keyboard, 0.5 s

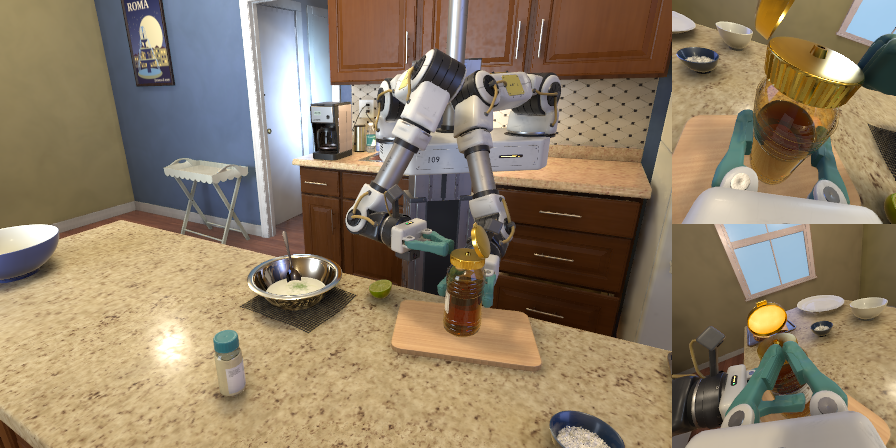R 177 280 655, 65 1 -76, -76 0 -65, 0. L 214 360 637, -51 29 -81, -85 0 53, 62. Camera 442, -1 33 94, 100 3 0

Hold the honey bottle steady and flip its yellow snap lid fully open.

R> d1 r9 s1 L> r2 x9
